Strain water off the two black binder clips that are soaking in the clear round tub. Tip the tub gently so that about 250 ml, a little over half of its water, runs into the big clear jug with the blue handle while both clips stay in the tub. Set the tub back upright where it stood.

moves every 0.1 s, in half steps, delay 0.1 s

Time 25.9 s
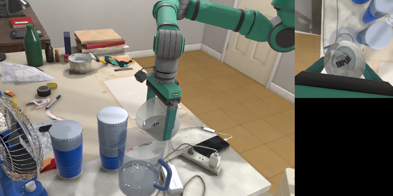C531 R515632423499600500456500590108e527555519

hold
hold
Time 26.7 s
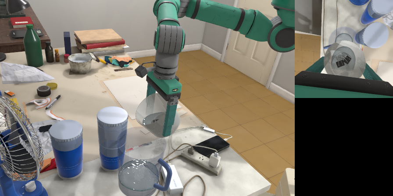C531 R514629425497600499456500590108e528553521

R476474564488502521500
R469480569486502527500
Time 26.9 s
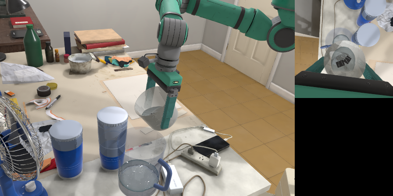C531 R512626431490599495456500590108e530551528

R465486574486504531500
R460490574485506533500
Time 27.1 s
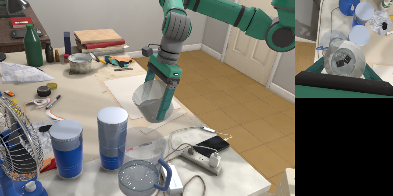C531 R509624439479597490457500590108e533549539

R456494574485508533500
R454498574486508531500
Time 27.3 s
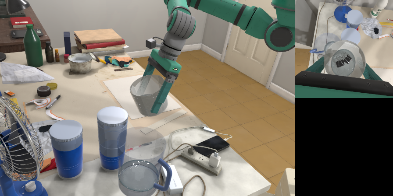C531 R504624447466593485460500591108e538549551

R452502573488510532500
R451506576488510532500
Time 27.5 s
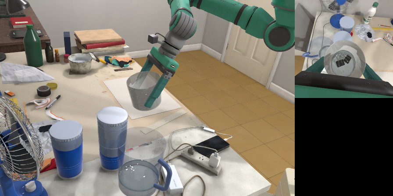C531 R499624455455587481462500593108e544550561

R446514581490510526500
R441524588494512517500
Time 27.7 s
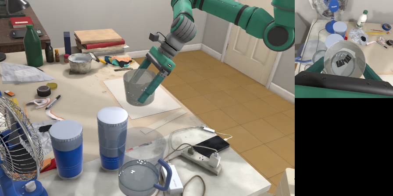C531 R493625464444580480466500594108e549554570

R439530589499512508500
R439536587499512502500
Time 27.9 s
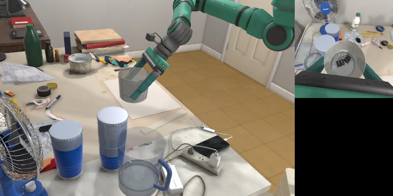C531 R486628473439577481470500595108e555558578

R439542582500512500500
R440546581502512501500
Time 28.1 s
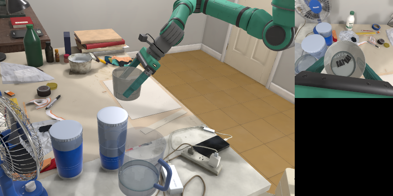C531 R480632483438577483474500597108e559561582

R441550579502512501500
R440552576500512500500
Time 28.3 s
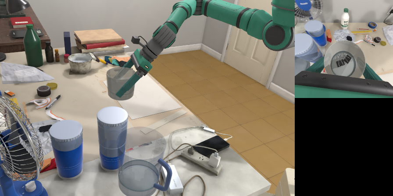C531 R473638491437577486479500598108e561564585

R440558572500512500500
R442562571500512500500e506550505
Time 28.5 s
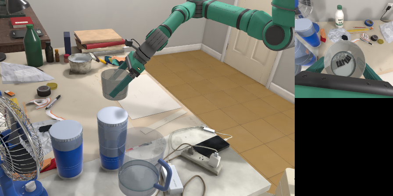C531 R466644500437577489483500599108e563568586

R444566567500512500500e505552502
R445568565500510500500
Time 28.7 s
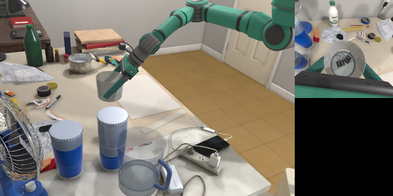C531 R460651507437577492487500599108e564573587

R446572561502508501500
R451576557502508501500
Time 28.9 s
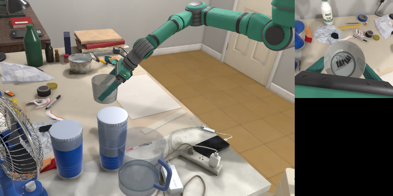C531 R454659515437577494491500600108e564578587

R456574548
R464572541500504500500
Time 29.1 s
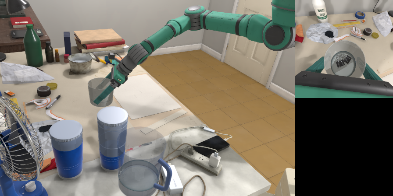C531 R448668521436577496493500600108e563583586

R474562530
R481552518
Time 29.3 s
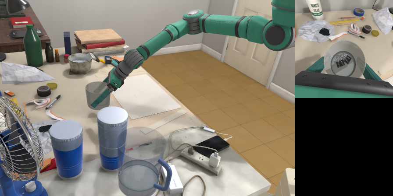C531 R445676525436577497494500600108e562588584

R489538510
R495530506
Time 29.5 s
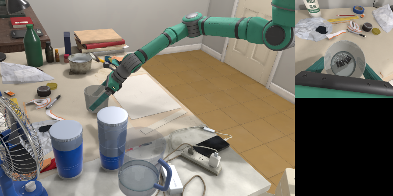C531 R443681527436577497494500600108e562591583

R497522503
R497516501
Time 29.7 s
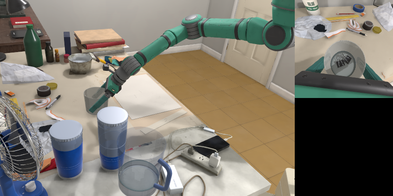C531 R442684527436577497494500600108e561593582

R500508500
hold
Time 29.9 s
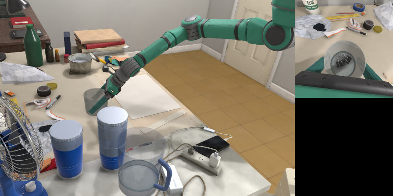C531 R442685528436577496494500600108e561595581

hold
R500504500499500502520
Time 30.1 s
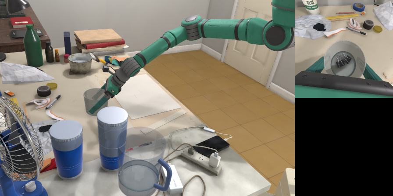C531 R442685528436577496494500600108e561595582

hold
hold
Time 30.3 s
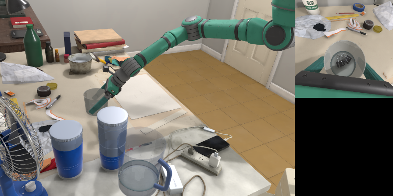C531 R442686528436577496494501600127e562595582

hold
R504494500
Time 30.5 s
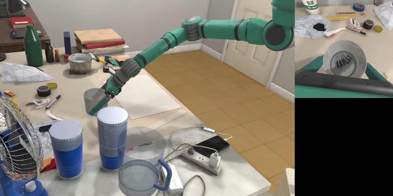C531 R442686528436577496494500600128e562595582

R511484500
R521472503
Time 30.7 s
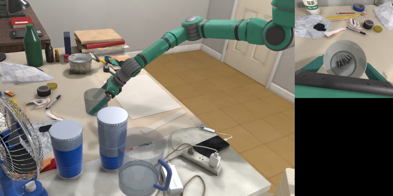C531 R443685527436576496494500600128e562595582

R532462501
R543448502
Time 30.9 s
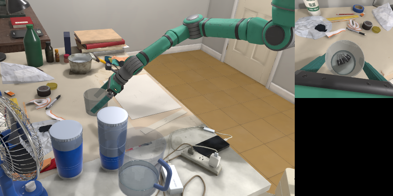C531 R446682528436576496494500600128e564594584

R551436503
R555430505e537456536
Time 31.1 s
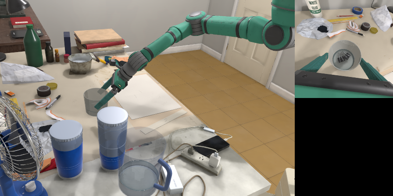C531 R451675528435576496494500600128e567590587

R553428504e537454534
R549430502e533452528
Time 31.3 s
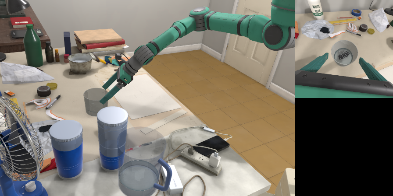C531 R457667528435576496495500600128e571585592

R543440502e527456523
R532452501e521464516
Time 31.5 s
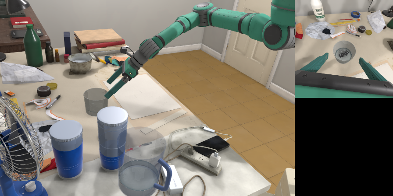C531 R462660529435576496495500600128e575580595

R520466500e513474510
R513480501e506484505
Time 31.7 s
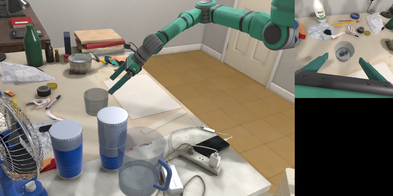C531 R465655529435576496494500600128e577576597

Re502492501
hold
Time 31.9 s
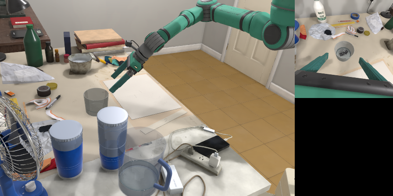C531 R466653529436576496495500600128e578575598

hold
hold
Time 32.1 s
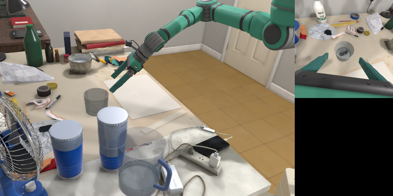C531 R466653529436576496494500600128e578574598

hold
hold
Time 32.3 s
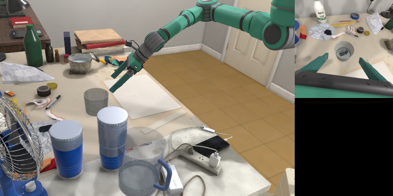C531 R466653529436576496494500600128e578574598

hold
hold
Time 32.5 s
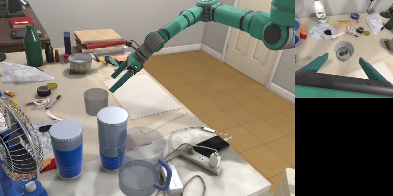C531 R466653529436576496494500600128e578574598

hold
hold
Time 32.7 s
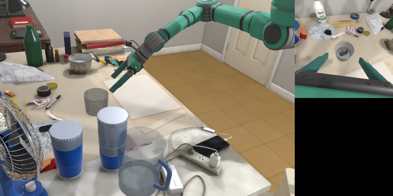C531 R466653529436576496494500600128e578574598

hold
hold
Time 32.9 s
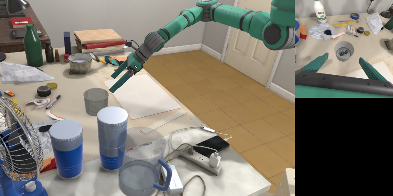C531 R466653529436576496494500600128e578574598

hold
hold
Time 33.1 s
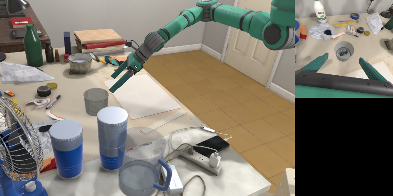C531 R466653529436576496494500600128e578574598

hold
hold
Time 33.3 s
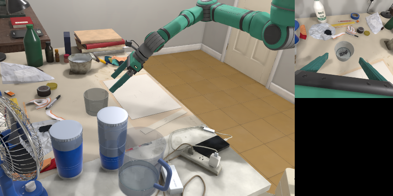C531 R466653529436576496494500600128e578574598

done
